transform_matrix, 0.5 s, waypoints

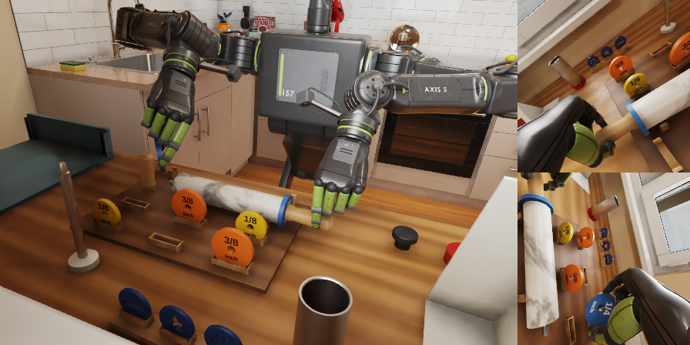R 581 -122 130, 27 -33 -91, 77 64 0, 37, tips 15 12 124, 14 81 125, 6 45 63, -10 42 56, -22 42 51. L 530 158 48, 1 -9 -100, -100 1 -1, 11, tips 15 -30 124, 15 -67 125, 7 -45 63, -10 -43 56, -22 -42 51. Camera 1047 240 378, -84 -32 -44, -38 93 4
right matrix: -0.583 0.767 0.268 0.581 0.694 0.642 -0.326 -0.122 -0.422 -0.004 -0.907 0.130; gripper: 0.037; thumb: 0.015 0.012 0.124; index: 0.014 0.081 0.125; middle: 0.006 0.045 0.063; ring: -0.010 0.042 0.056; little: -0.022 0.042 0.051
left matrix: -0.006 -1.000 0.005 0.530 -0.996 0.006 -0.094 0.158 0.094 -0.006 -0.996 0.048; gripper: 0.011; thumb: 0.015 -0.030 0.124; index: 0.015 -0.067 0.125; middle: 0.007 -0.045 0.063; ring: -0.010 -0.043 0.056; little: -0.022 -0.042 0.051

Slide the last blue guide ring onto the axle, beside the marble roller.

right matrix: -0.296 0.947 0.124 0.548 0.856 0.321 -0.405 -0.144 -0.423 -0.014 -0.906 0.116; gripper: 0.022; thumb: 0.016 0.028 0.122; index: 0.016 0.064 0.123; ring: -0.011 0.042 0.056
left matrix: -0.007 -1.000 0.005 0.530 -0.996 0.006 -0.094 0.158 0.094 -0.006 -0.996 0.048; gripper: 0.000; thumb: 0.016 -0.044 0.120; index: 0.018 -0.051 0.120; ring: -0.011 -0.044 0.055; little: -0.021 -0.042 0.051
